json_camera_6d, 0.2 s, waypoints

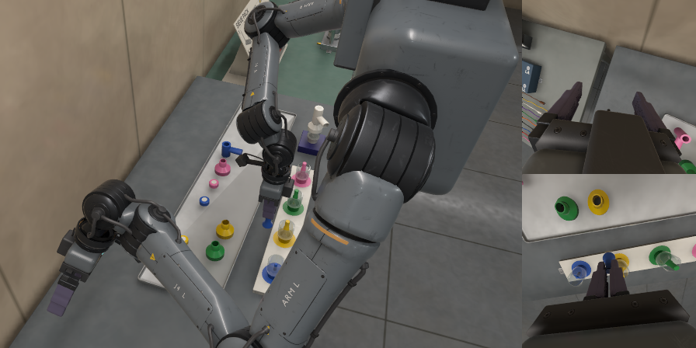R 21 94 1190, -10 73 68, 26 -64 72, 11. L -356 214 879, -48 78 39, 5 -42 91, 94. Base. Camera 1010, 9 -72 -68
{"right": {"position": [0.021, 0.094, 1.190], "rotation": [-0.961, -0.247, 0.127, 0.261, -0.643, 0.720], "gripper": 0.011}, "left": {"position": [-0.356, 0.214, 0.879], "rotation": [-0.873, -0.460, -0.162, 0.054, -0.420, 0.906], "gripper": 0.094}, "base": [0.000, 0.000, 0.000]}

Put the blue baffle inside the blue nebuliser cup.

{"right": {"position": [0.032, 0.129, 1.150], "rotation": [-0.962, -0.243, 0.123, 0.255, -0.645, 0.720], "gripper": 0.000}, "left": {"position": [-0.356, 0.214, 0.879], "rotation": [-0.873, -0.460, -0.162, 0.054, -0.421, 0.905], "gripper": 0.094}, "base": [0.000, 0.000, 0.000]}
